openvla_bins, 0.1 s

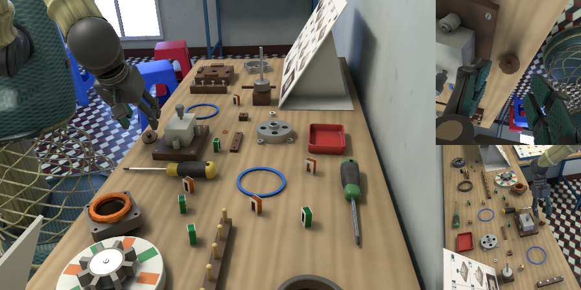R -176 -64 817, 16 48 86, -98 -3 19, 57. Camera 423, -8 -86 -51

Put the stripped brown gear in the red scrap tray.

130 130 132 127 120 123 61
